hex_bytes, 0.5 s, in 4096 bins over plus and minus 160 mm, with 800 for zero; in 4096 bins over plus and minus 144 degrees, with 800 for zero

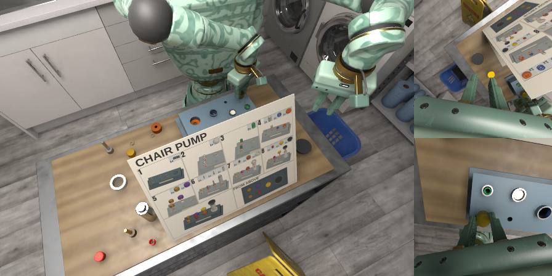R 103 646 544, 0 100 0, -70 0 -71, 26. L 280 474 345, -1 100 0, -93 -1 36, 24. Base. Camera 729, -3 87 49, 100 3 0

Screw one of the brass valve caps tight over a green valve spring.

809808804802805B28CD1800800800800800800C8F800800800
